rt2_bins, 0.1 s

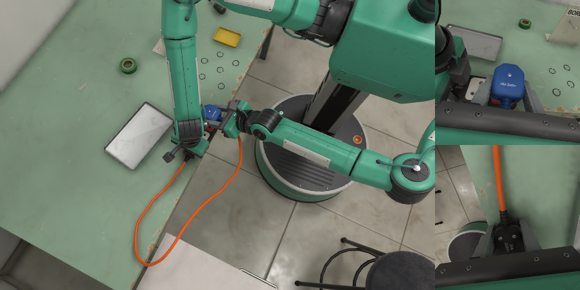R 479 -468 21, 3 -2 -100, -15 -99 2, 43. L 365 -435 116, -12 -82 -56, -99 15 -1, 49. Camera 809 -270 1097, -34 -11 -93, -36 93 2

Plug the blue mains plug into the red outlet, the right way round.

0 128 128 128 128 128 128 178 128 125 122 128 128 129 160
